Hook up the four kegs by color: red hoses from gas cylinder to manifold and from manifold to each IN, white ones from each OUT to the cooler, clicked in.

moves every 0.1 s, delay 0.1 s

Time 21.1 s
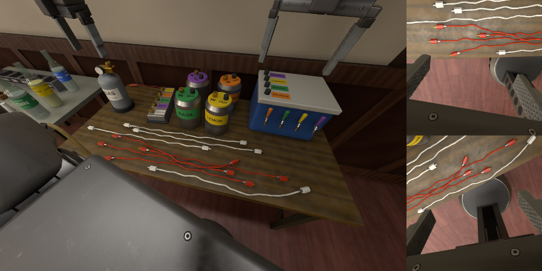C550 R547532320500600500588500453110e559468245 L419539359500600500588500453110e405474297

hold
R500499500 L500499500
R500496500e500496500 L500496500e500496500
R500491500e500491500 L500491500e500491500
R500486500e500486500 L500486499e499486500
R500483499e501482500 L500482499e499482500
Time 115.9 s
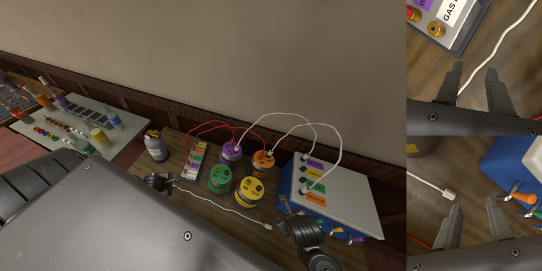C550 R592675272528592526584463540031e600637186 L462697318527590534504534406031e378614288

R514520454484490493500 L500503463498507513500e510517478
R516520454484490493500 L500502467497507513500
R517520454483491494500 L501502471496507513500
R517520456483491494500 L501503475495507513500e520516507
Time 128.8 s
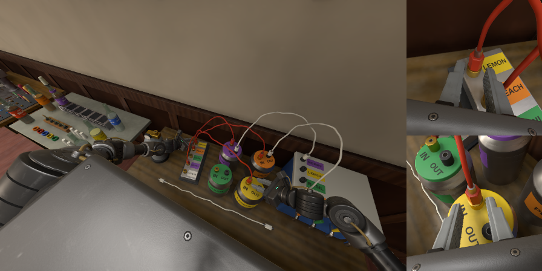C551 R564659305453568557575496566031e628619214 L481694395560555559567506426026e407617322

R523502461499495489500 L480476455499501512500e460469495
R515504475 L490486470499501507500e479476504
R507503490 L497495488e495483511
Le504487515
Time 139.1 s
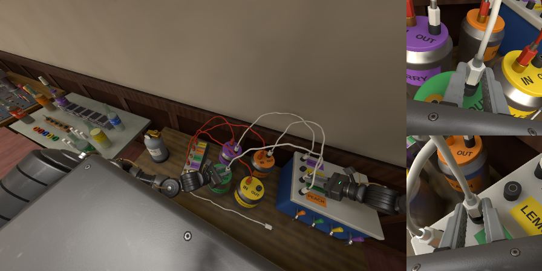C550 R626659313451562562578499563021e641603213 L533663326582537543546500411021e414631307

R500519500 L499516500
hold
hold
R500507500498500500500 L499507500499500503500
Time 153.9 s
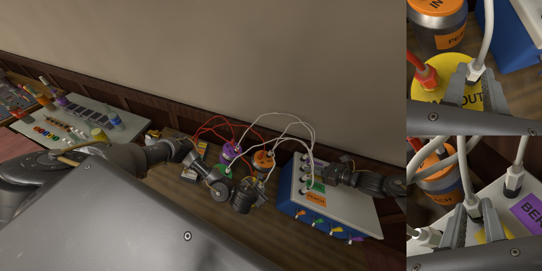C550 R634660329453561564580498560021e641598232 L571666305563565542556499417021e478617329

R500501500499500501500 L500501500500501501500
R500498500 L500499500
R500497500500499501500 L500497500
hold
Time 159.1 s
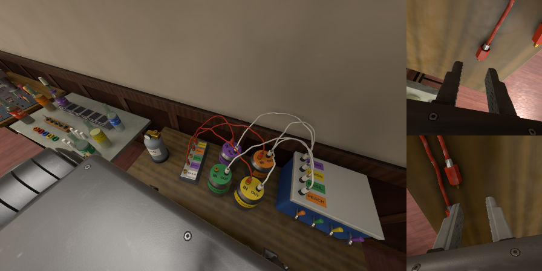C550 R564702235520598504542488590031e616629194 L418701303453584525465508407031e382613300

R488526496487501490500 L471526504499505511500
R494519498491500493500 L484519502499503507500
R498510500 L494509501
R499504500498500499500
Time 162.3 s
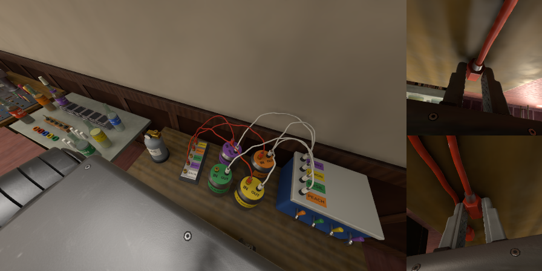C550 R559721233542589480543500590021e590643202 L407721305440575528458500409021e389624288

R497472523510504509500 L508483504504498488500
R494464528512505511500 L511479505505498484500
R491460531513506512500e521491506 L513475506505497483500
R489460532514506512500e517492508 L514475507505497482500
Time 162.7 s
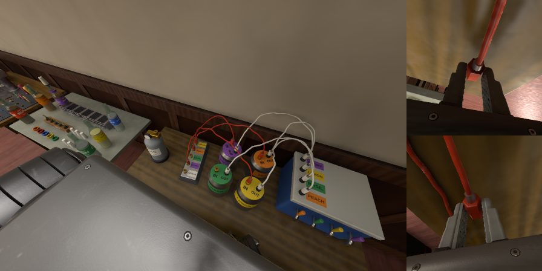C550 R558710243530595491548493587021e597640203 L410714307452582531461512409021e383618291

R486461534515507512500e514493510 L516475508505497482500
R484462534515507511500e510495512 L519476510505497482500
R482463535514507511500e507496516 L522478512504497481500e480479490
R481464535514507511500 L524480514504497481500
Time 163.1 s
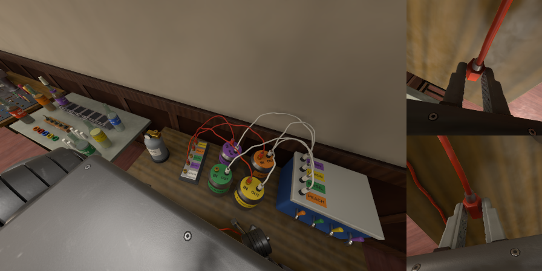C550 R552694256515599508558485580021e603638207 L417704310472590534470526408021e375609291

R479466535514507511500 L525483515503497481500
R478466536515508510500 L527484519503496480500
R478467537515508510500 L528486522502496480500
R479467536514508511500 L530487525501496480500
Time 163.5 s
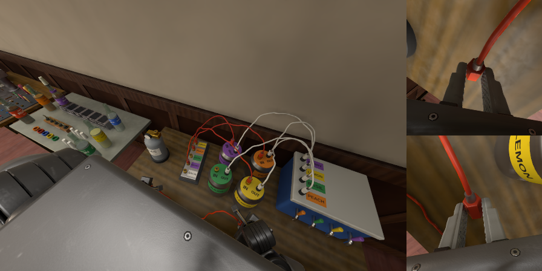C550 R544681270503596527568479570021e604636215 L427697317495592538483536408021e369601290

R479468536513507511500 L531487529500496481500
R478469536514508511500e497496526 L531486531498495481500
R479471537514508511500e498494527 L531485535497495481500
R480471537514508511500e496494526 L532486537497495481500
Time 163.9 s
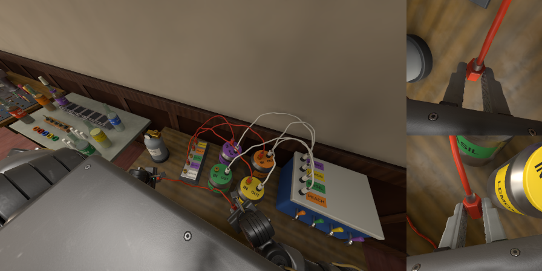C550 R536668285493589545579478557021e603635224 L439692328516591538499538408021e369596297

R481472538513507511500e494495523 L534486540496495481500
R482473538514507511500e494494524 L535485541496495481500
R483475538513507512500e492495521 L535485542495495481500
R484477538513508512500e491496519 L536486542494495482500
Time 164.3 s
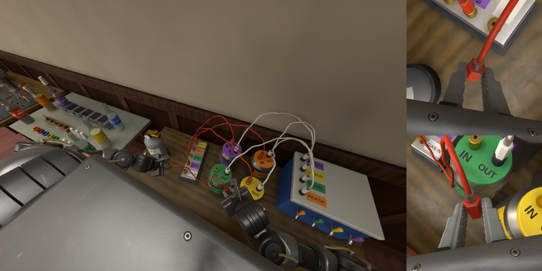C550 R528657299486578561587481545021e601633234 L453686344537586535514532406021e371595304

R485479538513508512500e487501512 L536488542494495482500
R487482539513507511500e484504505 L536490542494495482500
R488488537513507511500 L536496541493494482500
R490494536513507511500 L535502538493494483500
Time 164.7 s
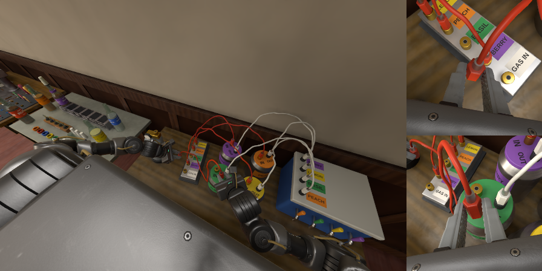C551 R522650315482564575594488533021e596633240 L467682361555578531527518405021e378600310

R493506533512507511500 L533517530493495484500
R497518529510506510500 L528530522494495487500
R499523519507504507500 L520532513495496491500
R500521509504503504500 L510525506497497495500
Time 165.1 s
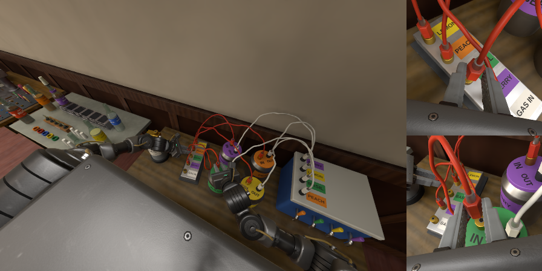C551 R520653328481549585597497523021e591636238 L479690372568568528536502407021e391612313

R500513502 L504514501
L501507499
hold
hold
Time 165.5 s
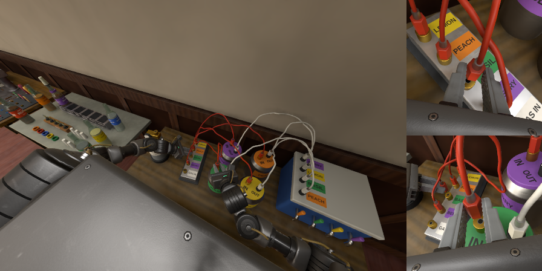C550 R520657329482547587598499521021e589637236 L481695373569567528538500407021e397617313

hold
hold
hold
hold
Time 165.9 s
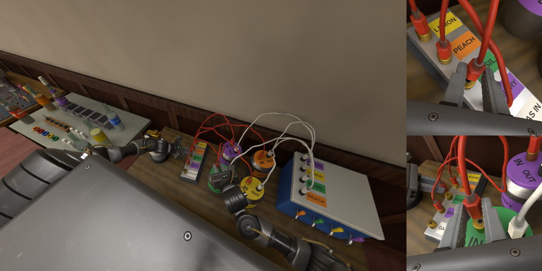C551 R520657329482547586598499521021e589637236 L481695373569567528538500407021e396617313

hold
R501505500500500501500 L498504501
R501511500 L497508501500500499500
R501513500 L498511501
R500512500e501500499 L500512500
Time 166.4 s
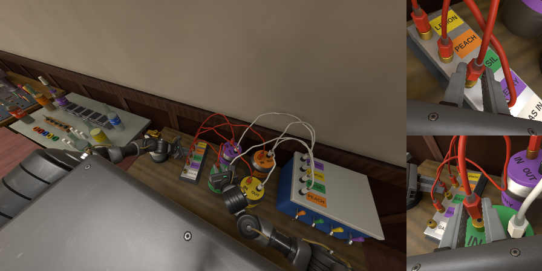C550 R520659329481547586598500521021e589637235 L480696373569566528538499407021e397618313

R500513499e500500499 L501513500
R501516499e499501499 L500515500500500501500
R501517499498500500500 L499517500499500503500
R501516499496500499500 L499517500499500504500
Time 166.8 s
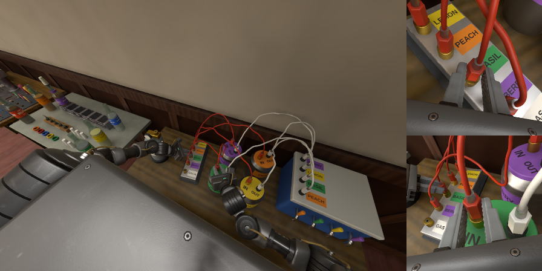C550 R520664329481546587598500521021e589638235 L480701373570566528537499407021e400620313

R500514499 L499516500
hold
hold
R500507499497500499500 L499506500498500502500
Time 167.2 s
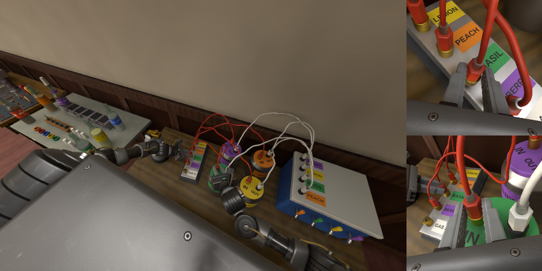C550 R520665331481545587598500521021e588638236 L480703375570566528537500407021e402621315

R501501499498500499500 L499500500499500500500
R501499500 L499498500
R501497500499500500500 L499496500
hold
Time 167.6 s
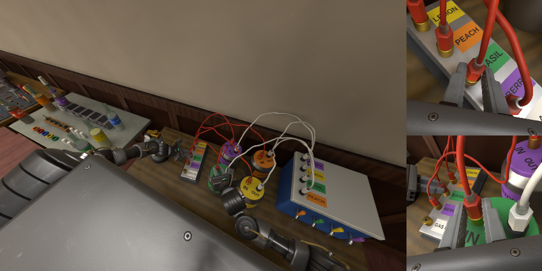C551 R520665329481546587598500521021e589638234 L480702373570566528537500407021e400620312

R501497499
hold
hold
R500499499500500500500 L500499499
hold
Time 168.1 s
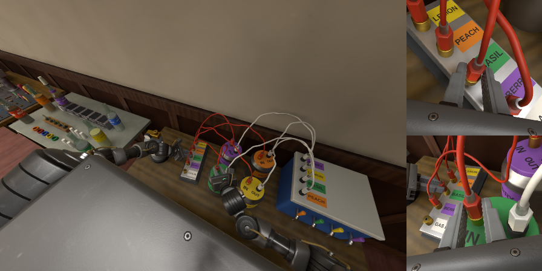C551 R520665329481547586598500521021e589638234 L480702373570566527537499407021e400620312

hold
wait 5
R500500500500500500510 L500500500500500500510
hold
hold
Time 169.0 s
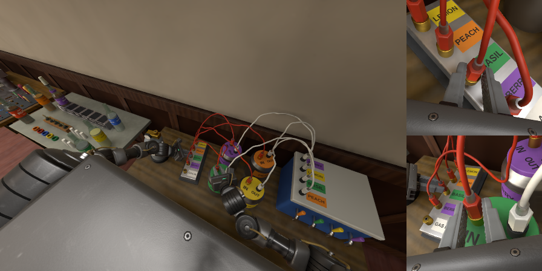C551 R520665329481547586598500521021e589638234 L480702373570566528537500407021e400620312

hold
R501499497 L498498499
R503493489500499499500 L491489497500500502500
R506487477498498497500 L482481492501501504500
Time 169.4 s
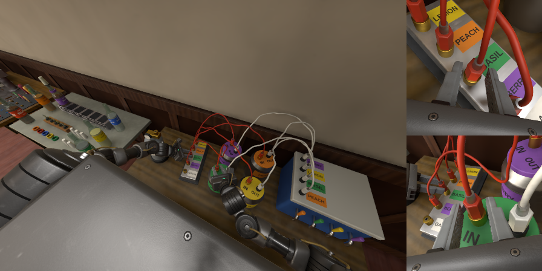C551 R520665329481547586598500521031e589638234 L480702373570566528537499407031e400620312

R510487462494496495500 L471476481502502508500
R514492450490494492500 L464478469502503511500
R517501445488492490500e526496479 L462485459502504514500
R519509445487491489500e525494479 L465493454503504515500
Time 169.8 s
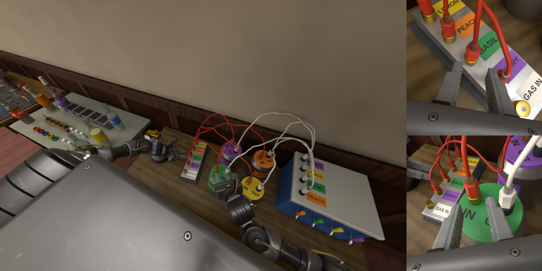C551 R523660316480554582596496526031e595638228 L470694366563572528535505407031e387612309

R520517448486492488500e522494480 L468500450502505516500
R520521450486492488500e518495480 L471503449502505517500
R520524450485492487500 L472505449502505517500
R521525451485491487500 L473507448501505517500
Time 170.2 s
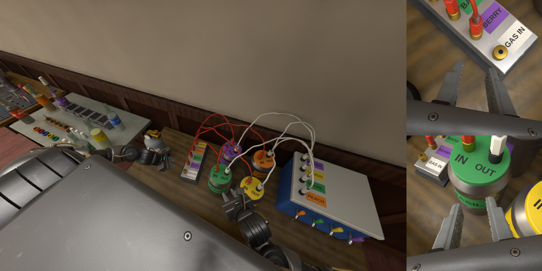C550 R531666295481571568591487539031e604636220 L457693348548584527527515405031e375601304

R522525452485491488500e519490485 L474507449501505517500
R523525453486492488500e522489489 L474507449501505518500
R523524453486492488500e516492486 L476507450500504518500
R522524453485492488500e510495479 L477506452499504518500
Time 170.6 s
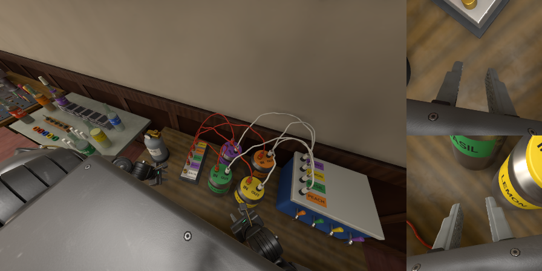C550 R539675276488585551583481552031e611632214 L446695328529592526516522404031e371598299

R523523452485492488500e507497474 L477505454499504518500
R525521453485491488500e507497475 L477504456499505518500
R526519453485491489500 L479504458498505518500
R528519455485492489500 L480504460497504518500
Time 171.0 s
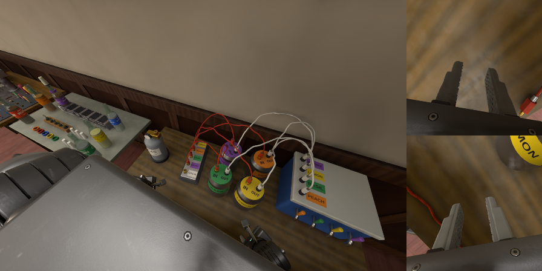C550 R548684257497595532573480565031e615631204 L437697309507597524505524403031e369600293

R529518456485492489500 L481503464496503518500
R529518456484492489500 L481504466496503519500
R528518458484492489500 L483505469496504519500
R528519461485492489500e503496490 L484508471496503519500
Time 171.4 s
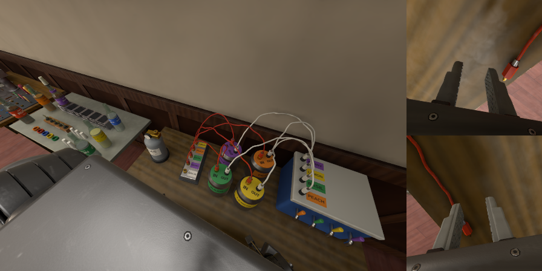C550 R559691239509599512562485577031e617629194 L429699294484597520494519402031e371606287

R527521463485492488500e501498494 L485510474495502518500
R526525466485493488500e496502494 L486513478495502519500
R522530471485494487500e489508496 L488519482495501518500
R518532477487495487500e483511497 L491523487496501517500
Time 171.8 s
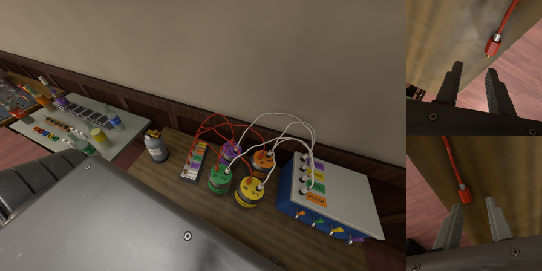C550 R570700225524597493552493585031e617628190 L423702284461591515487510401031e376616274

R512528486490496489500e483511500 L494522492496500513500
R507519492493497493500e486509501 L497516497498500509500
R503510497 L499508499499500505500
L500503500
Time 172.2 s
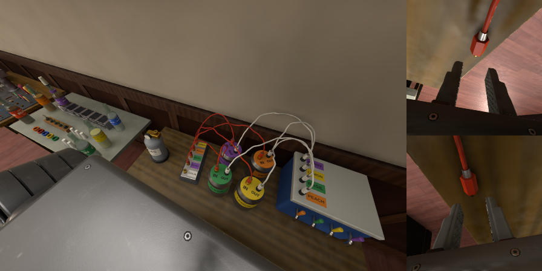C550 R576711218539590481546499589031e611632190 L420711280445583511485503401031e385625270

R500500500500500500500
hold
R499500500
hold
Re498500491
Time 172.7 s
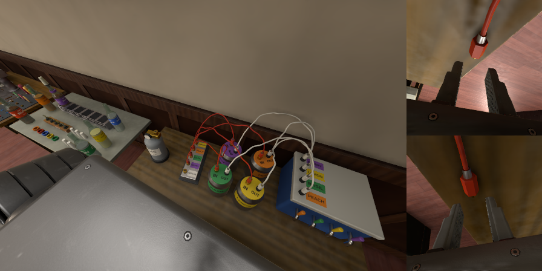C550 R576712217540590480546499589031e611632190 L420711280443582511485502401031e386626270

Re497500485
Re496499482
Re495499485
R500502500500501499500e493501489 L500501500
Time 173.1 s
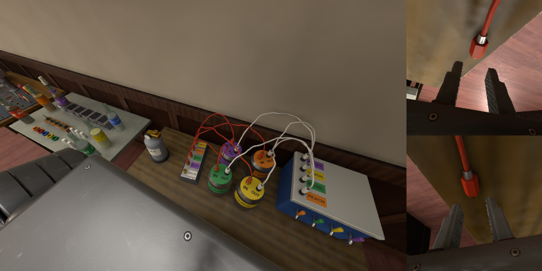C550 R576712217540590480546499589031e610632186 L420711280443582511485502401031e386625270

R499508501498502497500e489506499 L500508500500500502500
R498514501496503494500e484511507 L499514500500500505500
R498518501496503493500e481513510 L500519501499501506500
R498519500496503494500 L500519501499501505500
